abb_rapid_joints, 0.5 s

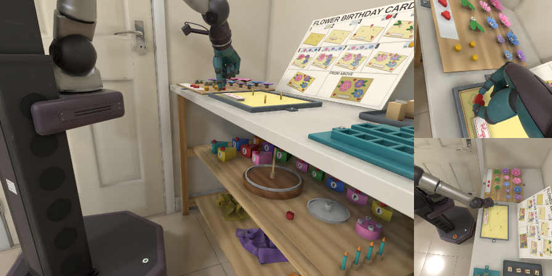R joints 91 26 39 107 28 40 -87, 374 -311 820, 0 0 -100, 98 17 0, 10, tips 15 28 124, 15 62 126, 7 43 71, -10 40 63, -21 40 57. Torso joints 504. Base. Camera -350 -697 901, 81 50 -31, 52 -85 0
MoveAbsJ [91.2,26.0,39.4,107.2,28.0,39.9,-86.9], vmax, fine, tool0;
g_MoveTo 10.0;
Set_thumb [14.8,27.7,124.3];
Set_index [15.3,62.0,125.6];
Set_middle [6.6,43.3,71.0];
Set_ring [-9.8,40.4,62.8];
Set_little [-21.4,40.0,56.7];
Set_torso [504.3];
Set_base [0.0,0.0,0.0];

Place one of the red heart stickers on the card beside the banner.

MoveAbsJ [90.6,27.3,39.3,107.9,27.9,38.0,-87.3], vmax, fine, tool0;
g_MoveTo 0.0;
Set_thumb [15.0,31.1,124.4];
Set_index [15.5,59.3,124.9];
Set_middle [6.5,43.2,71.4];
Set_ring [-9.9,40.4,63.4];
Set_little [-21.2,40.1,56.6];
